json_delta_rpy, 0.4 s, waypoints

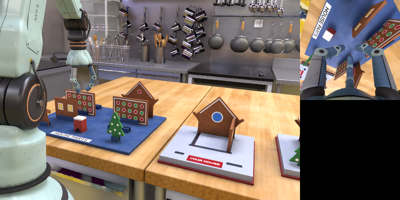R 394 149 156, 1 -2 -100, 98 18 0, 30, tips 0 -23 146, 20 11 146, -20 11 146. Base. Camera -362 -467 385, 88 37 -28, 40 -92 3

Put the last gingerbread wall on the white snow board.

{"arm": {"position": {"x": -2.2, "y": 67.2, "z": -22.2}, "rotation": {"roll": 1.3, "pitch": 0.5, "yaw": -9.7}, "thumb": {"thumb_x": 0.0, "thumb_y": -0.1, "thumb_z": 0.0}, "index": {"index_x": 0.1, "index_y": 0.0, "index_z": 0.0}, "middle": {"middle_x": -0.1, "middle_y": 0.0, "middle_z": 0.0}}, "base": {"forward": -0.2, "left": 0.1, "turn_left": 0.0}}
